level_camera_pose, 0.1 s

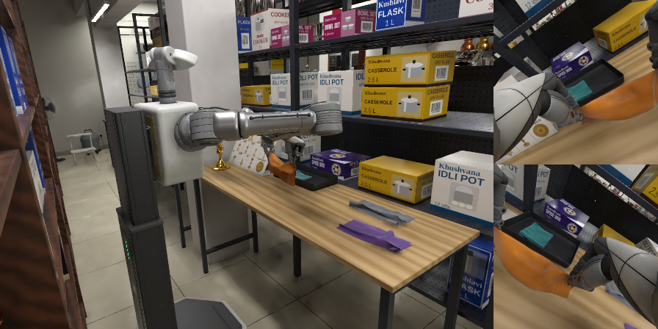R 196 410 1424, -6 99 9, 84 0 54, 0, tips 17 41 135, 19 56 136, 7 49 67, -11 46 60. L 94 409 1586, 5 99 -8, -84 0 -54, 0, tips 17 -42 135, 18 -57 136, 7 -48 68, -11 -47 60. Base. Camera 597, -2 28 96, 100 6 0
R549603606494599509584500554000t500500500i500500500m500500500r500500500 L523602647505599492416500446000t500500500i500500500m500500500r500500500 B500500500

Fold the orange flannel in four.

R553602608t502522491i503478491 L527602649505599492416500446001t503478491i504521491
